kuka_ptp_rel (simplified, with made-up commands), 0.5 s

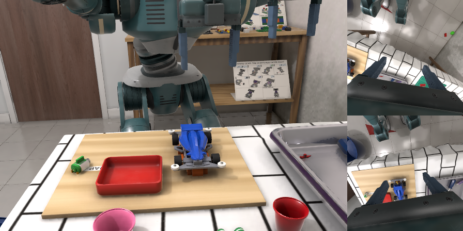R joints 99 18 -85 97 -81 97 -94, 418 -15 159, 0 0 -100, 10 99 0, 91. L joints 123 62 -101 127 -69 94 -116, 340 231 198, 4 0 -100, 1 100 0, 96. Torso joints 257. Base. Camera 982 -232 283, -90 22 -37, 25 97 -3

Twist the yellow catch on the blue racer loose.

R: PTP_REL {A1 0.39, A2 1.99, A3 -2.41, A4 -0.08, A5 -0.30, A6 -2.22, A7 39.83}
R: GRIP(24.2)
L: PTP_REL {A1 -5.91, A2 -15.33, A3 -3.56, A4 12.73, A5 -26.57, A6 -16.37, A7 24.91}
SET_torso({t1 -1.0})
